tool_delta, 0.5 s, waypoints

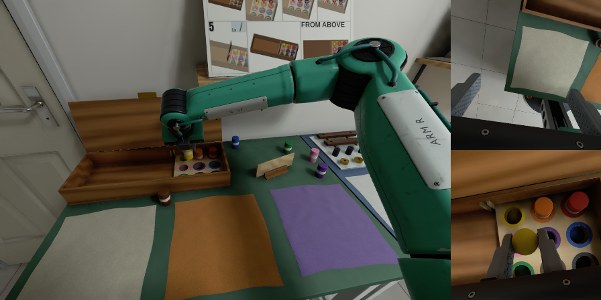R -126 350 493, -8 87 50, 99 0 16, 30. L -425 104 259, 0 100 0, 98 0 21, 110. Base. Head -12 36. Camera 462, 0 59 81, 100 0 0

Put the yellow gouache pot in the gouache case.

R524475556500500500471 L501500500500500500500 B500500500 E501500
